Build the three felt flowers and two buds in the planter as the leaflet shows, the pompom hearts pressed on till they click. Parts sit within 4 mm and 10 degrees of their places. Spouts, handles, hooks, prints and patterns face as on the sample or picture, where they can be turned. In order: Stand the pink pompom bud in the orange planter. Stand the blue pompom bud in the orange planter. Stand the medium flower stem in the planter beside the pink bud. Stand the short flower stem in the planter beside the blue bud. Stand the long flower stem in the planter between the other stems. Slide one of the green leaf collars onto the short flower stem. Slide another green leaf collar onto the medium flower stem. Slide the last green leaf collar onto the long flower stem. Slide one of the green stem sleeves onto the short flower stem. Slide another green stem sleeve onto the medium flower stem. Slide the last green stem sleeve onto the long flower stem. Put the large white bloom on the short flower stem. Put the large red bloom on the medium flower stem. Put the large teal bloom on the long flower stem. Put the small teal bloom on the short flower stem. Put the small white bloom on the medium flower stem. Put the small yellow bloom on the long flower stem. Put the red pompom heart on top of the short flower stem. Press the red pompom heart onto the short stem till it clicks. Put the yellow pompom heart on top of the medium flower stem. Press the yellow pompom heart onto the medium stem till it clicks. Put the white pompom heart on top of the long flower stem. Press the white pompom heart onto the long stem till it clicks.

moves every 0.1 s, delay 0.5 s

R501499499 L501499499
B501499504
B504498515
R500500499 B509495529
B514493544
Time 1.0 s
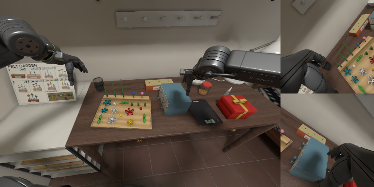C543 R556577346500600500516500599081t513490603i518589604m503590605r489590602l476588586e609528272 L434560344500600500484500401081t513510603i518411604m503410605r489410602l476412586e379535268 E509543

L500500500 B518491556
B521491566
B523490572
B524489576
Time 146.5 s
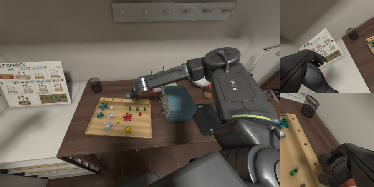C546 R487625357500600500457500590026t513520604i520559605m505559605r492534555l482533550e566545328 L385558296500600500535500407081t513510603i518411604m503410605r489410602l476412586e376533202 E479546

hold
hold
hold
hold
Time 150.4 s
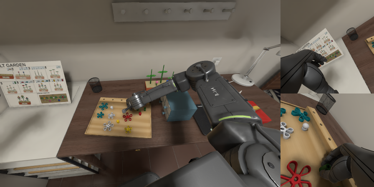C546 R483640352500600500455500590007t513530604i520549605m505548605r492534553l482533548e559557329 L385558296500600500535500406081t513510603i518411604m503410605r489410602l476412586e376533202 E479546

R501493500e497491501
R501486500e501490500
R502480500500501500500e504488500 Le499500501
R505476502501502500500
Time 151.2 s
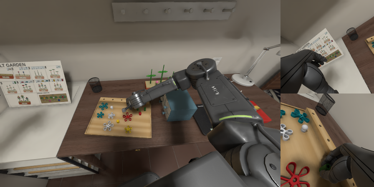C546 R484635352500600500456500590007t513529604i520549605m505548605r492534551l482534546e560553329 L385558296500600500535500407081t513510603i518411604m503410605r489410602l476412586e376532202 E479546

R547473531508519502500
R551473534508519502500t501507498m500497499r500500499
R554473537508518501500i499496498
R556473538507517501500r500501499l500501499e532491485
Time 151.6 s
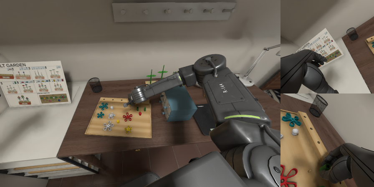C546 R491626358499600503463497593007t513529604i520549606m505548605r492535550l482534546e567549328 L385558296500600500535500406081t513510603i518411604m503410605r489410602l476412586e376533203 E479546

R557474538507517501500r500501499
R556474538507517501500
R556475538507517500500
R556475538507517499500
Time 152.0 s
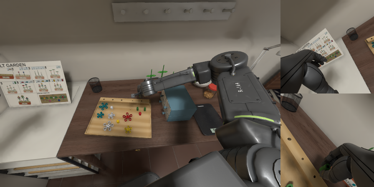C546 R507617369499599512483488598007t513529604i520549605m506548605r492535549l482534545e578545324 L385558296500600500535500406081t513510603i518411604m503410605r489410602l476412586e376533203 E479546

R556476538507516499500e515497490
R556476538507516498500e511495492
R556476539507517498500e508496494
R555477538508518498500e504498497
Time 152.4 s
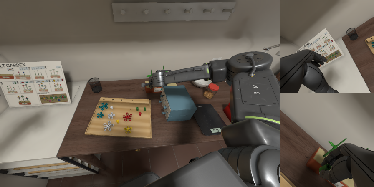C546 R523610381500598518499482598007t513529604i520549605m506548605r492536549l481535544e587543319 L385558296500600500535500406081t513510603i518411604m503410605r489410602l476412586e375533203 E479546

R551480535508519498500e500500500
R546483531508519498500e495498503
R540487528507515498500
R534491524505510499500
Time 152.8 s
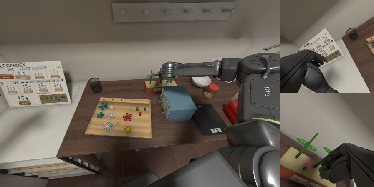C546 R541603394505597525516475595007t513529604i520549605m506548605r492536549l481535544e592542315 L385558296500600500535500406081t513510603i518411604m503410605r489410602l476412586e375533203 E479546

R526497518503506499500
R517503511
R509504505
hold
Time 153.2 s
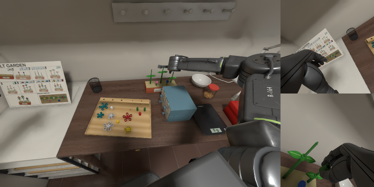C546 R556597405512594531534467588007t513529604i519549605m506548605r492536549l481535544e592542315 L385558296500600500535500406081t513510603i518411604m503410605r489410602l476412586e375534203 E479546

hold
hold
R500500499501500500500
hold
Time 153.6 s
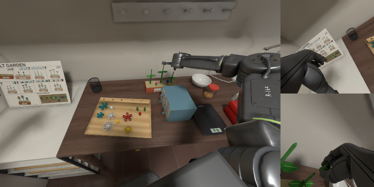C546 R564597410515594532539465585007t513529604i520549605m506548605r492536549l481535544e591543316 L385558296500600500535500406081t513510603i518411604m503410605r489410602l476412586e375533203 E479546

R499502500
R497505501
R496508501
R496509501
R497508500
